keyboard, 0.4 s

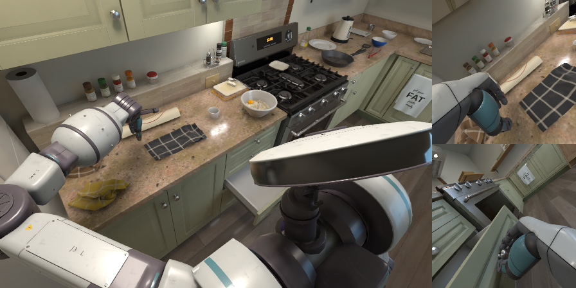R 513 1296 790, -61 25 75, 77 0 63, 22, tips 22 36 152, 31 77 154, 6 79 154. L -322 697 754, -1 100 1, 44 1 -90, 34, tips 21 -31 154, 30 -85 154, 6 -85 154. Base. Camera 1796, 3 71 71, 100 -4 0

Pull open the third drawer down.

R> d7 s8 x15
